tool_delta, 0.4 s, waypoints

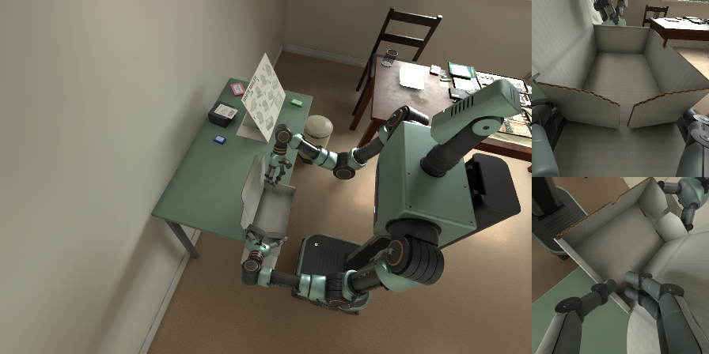R 87 1006 612, -9 87 -49, -77 -37 -51, 10, tips 0 -14 146, 12 14 146, -12 13 147. L 52 1083 399, 26 47 84, 96 0 -30, 126, tips 0 91 135, 12 -85 138, -12 -84 139. Base. Camera 1906, 4 84 53, 100 -5 0

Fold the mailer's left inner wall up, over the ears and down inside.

R521507510493506571500i500500500m500500500 L500500500500500500500t500500500i500500500m500501501 B500500500
